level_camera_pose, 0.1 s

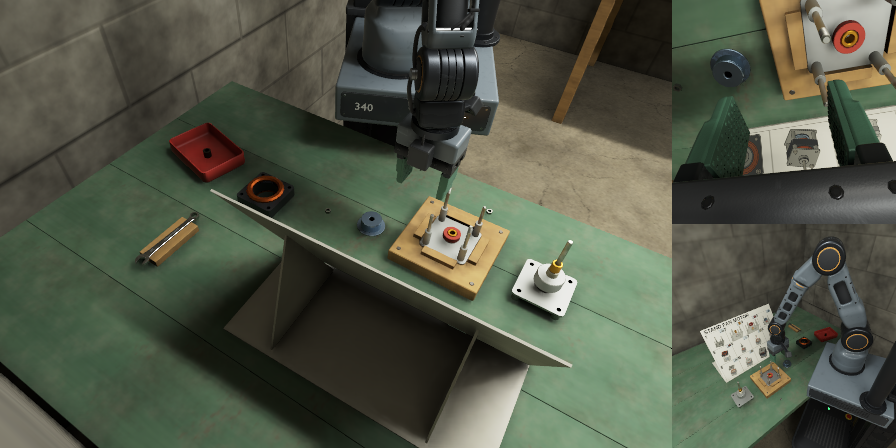R 149 527 573, 0 100 -1, 83 -1 -55, 60. Base. Camera 1465, 1 74 67, 100 -1 0
R537632393500600499583499445060 B500500500

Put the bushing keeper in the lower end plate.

R526638400500600499583500445060
